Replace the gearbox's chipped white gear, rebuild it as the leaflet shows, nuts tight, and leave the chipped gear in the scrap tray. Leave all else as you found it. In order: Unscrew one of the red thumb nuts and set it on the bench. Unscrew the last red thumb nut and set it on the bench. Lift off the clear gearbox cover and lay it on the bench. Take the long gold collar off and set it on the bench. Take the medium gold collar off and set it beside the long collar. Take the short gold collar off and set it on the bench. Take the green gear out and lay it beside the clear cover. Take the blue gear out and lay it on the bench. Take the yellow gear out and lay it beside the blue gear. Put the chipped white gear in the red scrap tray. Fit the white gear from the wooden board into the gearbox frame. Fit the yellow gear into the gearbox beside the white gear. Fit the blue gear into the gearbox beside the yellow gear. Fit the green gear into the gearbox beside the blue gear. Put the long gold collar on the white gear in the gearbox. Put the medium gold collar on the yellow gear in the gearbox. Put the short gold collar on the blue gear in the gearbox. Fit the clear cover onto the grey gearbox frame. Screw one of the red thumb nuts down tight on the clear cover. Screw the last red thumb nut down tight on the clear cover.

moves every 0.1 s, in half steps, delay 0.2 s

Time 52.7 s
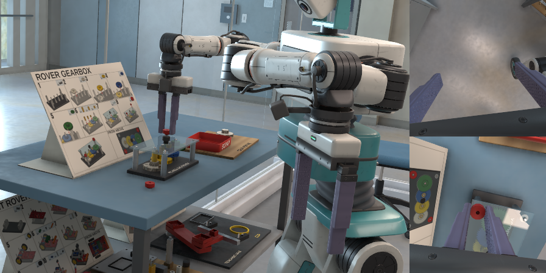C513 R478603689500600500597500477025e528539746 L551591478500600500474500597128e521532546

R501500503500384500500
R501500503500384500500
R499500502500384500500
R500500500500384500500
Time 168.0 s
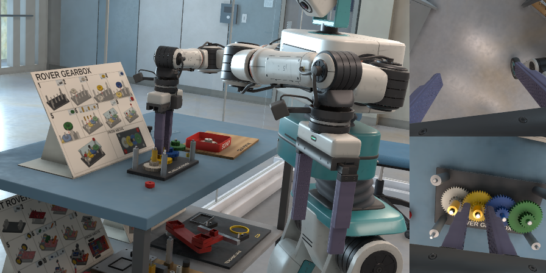C513 R477610659500600500541500591028e507549728 L551591478500600500474500597128e521532546

R507424517
R516420533
R528444559
R538474583
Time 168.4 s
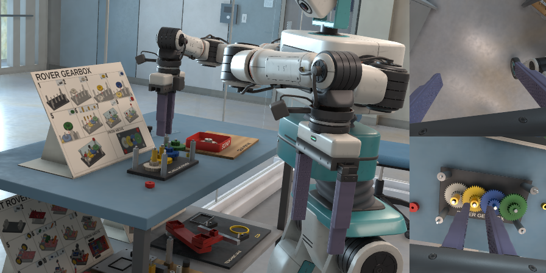C513 R478595662500600500541500591028e507544729 L551591478500600500474500597128e521532546

R542492592
R544500593
R544508593
R542516589
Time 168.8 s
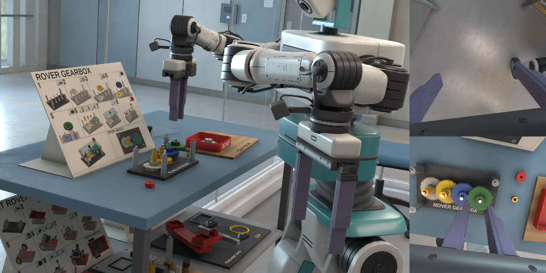C513 R486590680499600500541501591028e521540741 L551591478500600500474500597128e521532546

R535542577
R526568559
R515582532
R507584513
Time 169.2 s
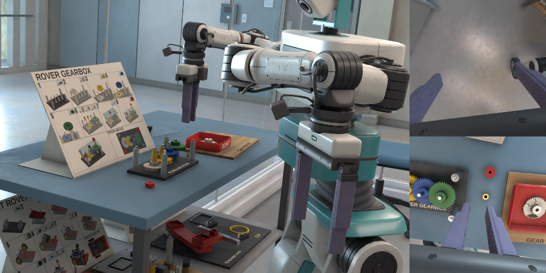C513 R494597698500600500541500591028e544537752 L551591478500600500474500597128e521532546

R503564504
R499538502
R500518500
hold
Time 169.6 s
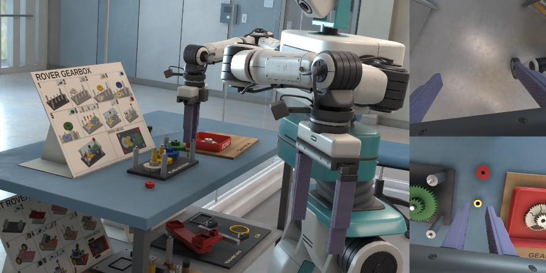C513 R496612701500600500541500591028e549536753 L551591478500600500474500597128e521532546

hold
hold
R500522500
R500542500
R498546499
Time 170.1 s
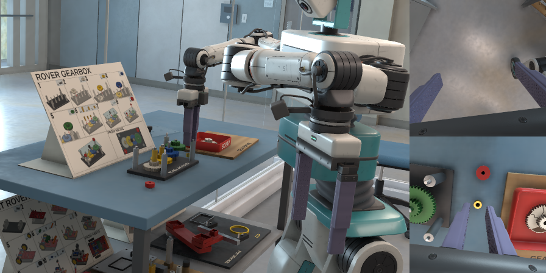C513 R496614701500600500541500591028e549536753 L551591478500600500474500597128e521532546

R498536499
R500520500
hold
hold
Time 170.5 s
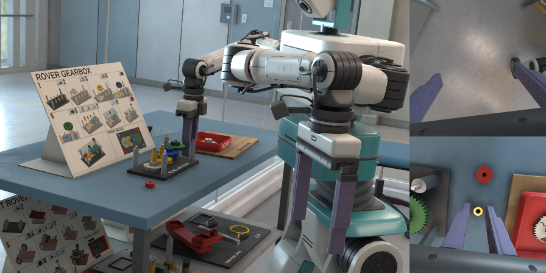C513 R496623701500600500541500591028e547537753 L551591478500600500474500597128e521532546

R500500500500500500472
hold
hold
hold
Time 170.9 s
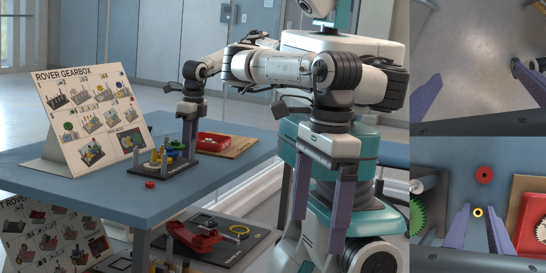C513 R496623701500600500541500591026e547537753 L551591478500600500474500597128e521532546

hold
hold
R500482500
R500462500
R500436500
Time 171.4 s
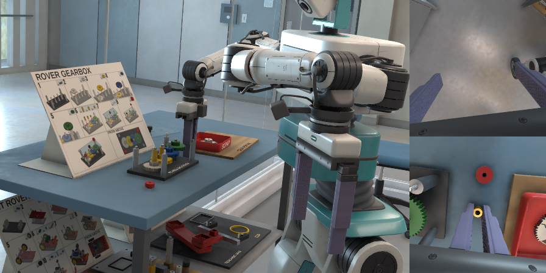C513 R496623701500600500541500591015e546537753 L551591478500600500474500597128e521532546

R497414496
R493408483
R486414466
R473434443
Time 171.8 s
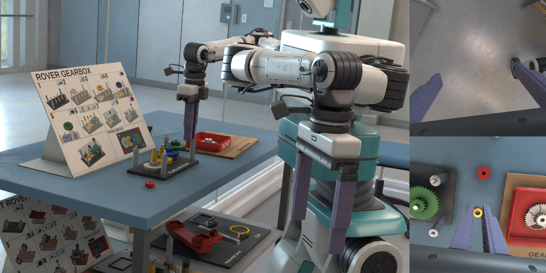C513 R495607700499600500541500591015e549536753 L551591478500600500474500597128e521532546

R464458422
R458480411e393516454 Le501500498
R459496409e400508446
R462512417
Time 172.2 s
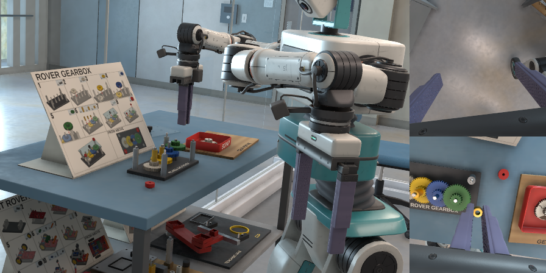C513 R489595686500600500541500591015e534540749 L551591478500600500474500597128e521532546

R468524432
R481530459
R493528483
R499518497
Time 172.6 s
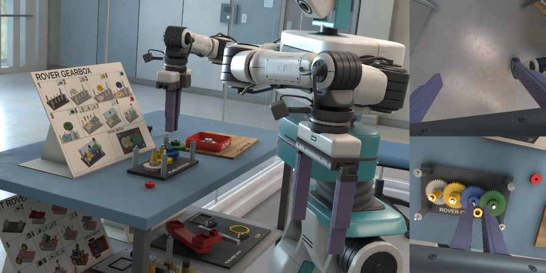C513 R482598670501600501541499591015e515542737 L551591478500600500474500597128e521532546

hold
hold
hold
R500510500
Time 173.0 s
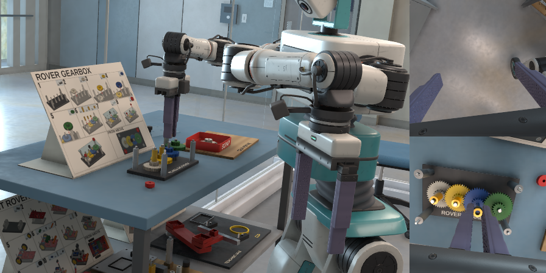C513 R481601669500600500541500591015e514544736 L551591478500600500474500597128e521532546

R500518500
R500520500
R500516500
R500510500
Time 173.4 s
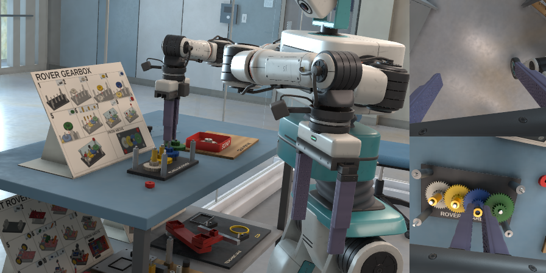C513 R481604669500600500541500591015e514544736 L551591478500600500474500597128e521532546

hold
hold
hold
R500506500
R500514500
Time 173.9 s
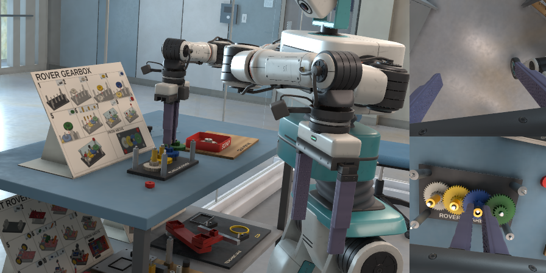C513 R481605669500600500541500591015e514545736 L551591478500600500474500597128e521532546

R500516500
R500514500500500500513
R500508500
hold
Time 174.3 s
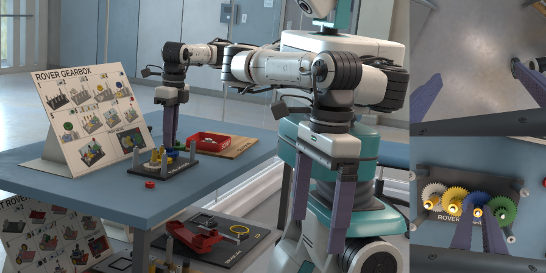C513 R481608669500600500541500591015e514546736 L551591478500600500474500597128e521532546

hold
hold
hold
R500492500
R500480500
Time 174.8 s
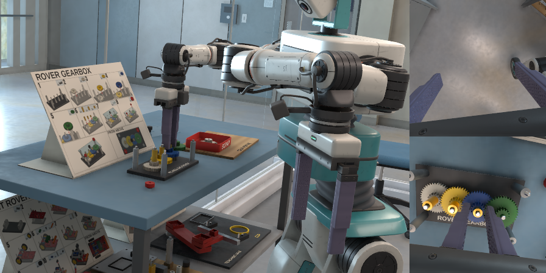C513 R481609669500600500541500591028e514546736 L551591478500600500474500597128e521532546

R500462500
R498448504500504500506
R494446524500522500500
R489454551500544500500
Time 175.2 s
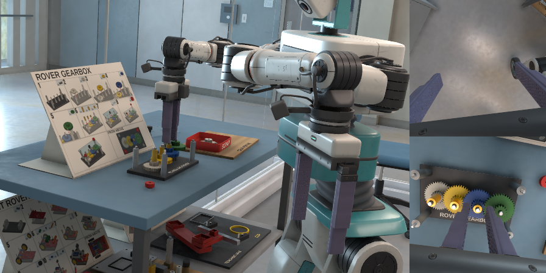C513 R481603669500600500542500591028e514545736 L551591478500600500474500597128e521532546

R484474578500568500500
R480492595500586500500
R478500603500592500500
R478500603500592500500
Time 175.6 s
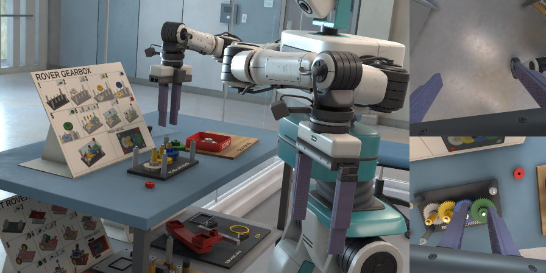C513 R478595682500600500574500567034e520541741 L551591478500600500474500597128e521532546

R478500603500592500500
R476500602500592500500
R476500602502592501500
R478500603503592499500
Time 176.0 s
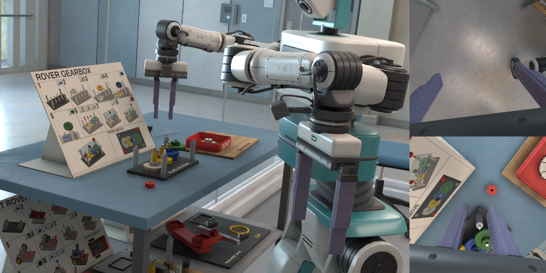C513 R473595705500600499600500501034e532540748 L551591478500600500474500597128e521532546

R478500603502592501500
R477500605502594501500
R478500603502594501500
R478502603502592501500
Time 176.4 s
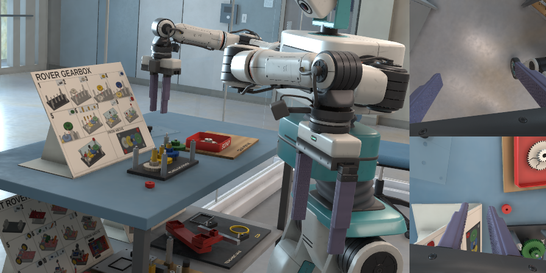C513 R468595728500600499576500435034e538538750 L551591478500600500474500597128e521532546

R478502603502592501500
R476504602502592501500
R476518598502594501500
R478538590502596501500e468506488
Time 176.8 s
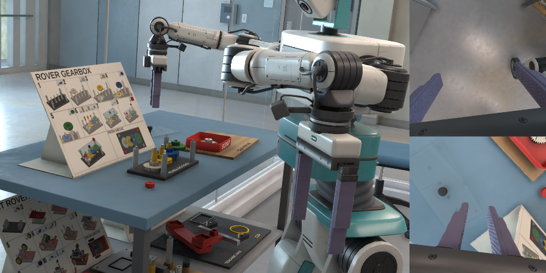C513 R463595751500600499514499401034e538539750 L551591478500600500474500597128e521532546

R484562566502584501500e473508491
R490576540503566499500e484512492
R495564518503542499500e491510495
R495540504502522501500
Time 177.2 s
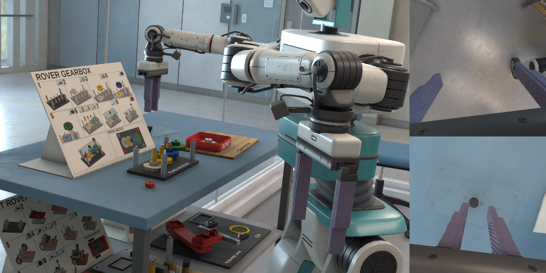C513 R459605768500600499449499414034e531540747 L551591478500600500474500597128e521532546

R498518499
R498506499
R500500500502500501500
hold
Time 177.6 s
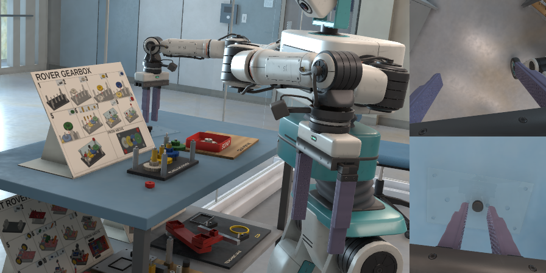C513 R459613770500600499436500423034e530542747 L551591478500600500474500597128e521532546

R500500500
R500504500
R498520499
R499538502
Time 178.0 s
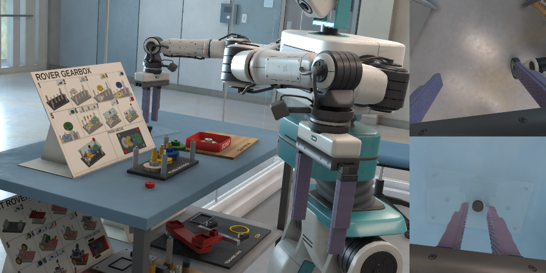C513 R459613770500600500436500423034e530542747 L551591478500600500474500597128e521532546

R500542500
R498534499
R500518500
hold
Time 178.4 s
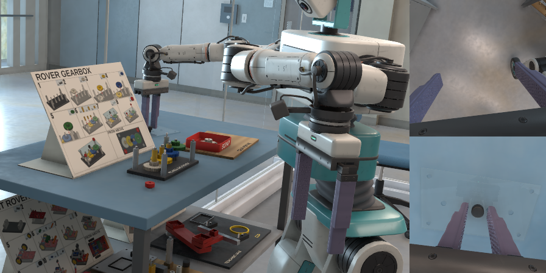C513 R458621770500600500436500423034e529543746 L551591478500600500474500597128e521532546

hold
R500500500500500500466
hold
hold
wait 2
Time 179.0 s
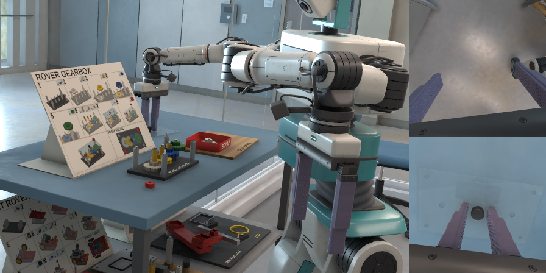C513 R458622770500600500436500423034e529544746 L551591478500600500474500597128e521532546

hold
hold
hold
R500480500
R500456500
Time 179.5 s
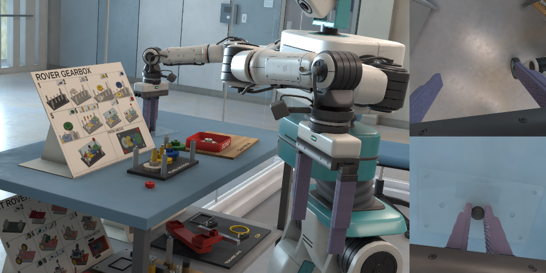C513 R459622770500600500436500423021e529544746 L551591478500600500474500597128e521532546

R504426497500496500500
R509402491500490500500
R529400479500476500500
R549414462498458499500
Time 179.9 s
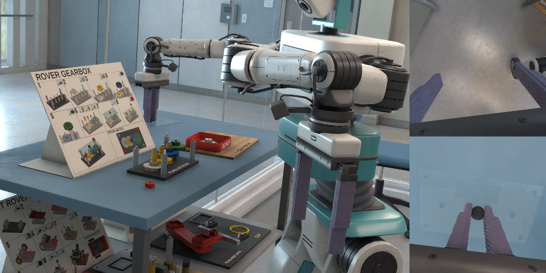C513 R459610769500600500438500422021e530542747 L551591478500600500474500597128e521532546

R566442446498442499500
R577466434498430499500
R582486425498422499500
R576496418496416498500e575490512
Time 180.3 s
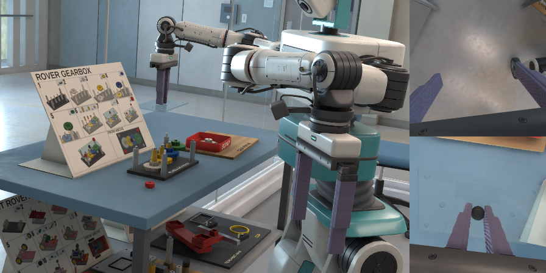C513 R471594760499600501469501405021e543537752 L551591478500600500474500597128e521532546

R563502409497410496500e551500506
R548502399499404497500e526502502
R528502390499400497500
R511500388497400496500
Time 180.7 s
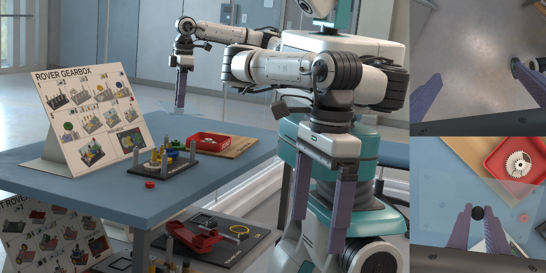C513 R486593742499600501534501406021e559535755 L551591478500600500474500597128e521532546

R496500387497400496500
R487502387498402499500
R482500387498406499500
R481500389498406499500
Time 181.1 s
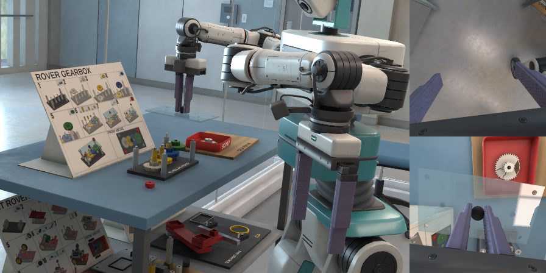C513 R488593717500600501590500457021e554535754 L551591478500600500474500597128e521532546

R481500389498406499500
R481500389497406501500
R482498391499406502500e409508455
R482500391500406500500
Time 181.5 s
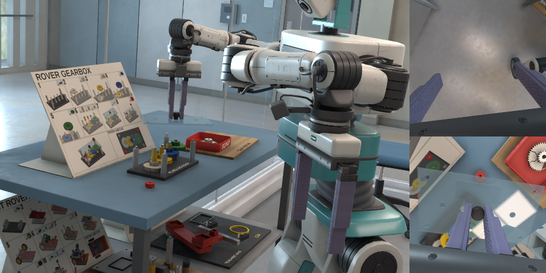C513 R484593692500600500596500528021e535539749 L551591478500600500474500597128e521532546

R483504399500412500500
R485514411498422499500
R491522444497450501500
R497528476499480502500
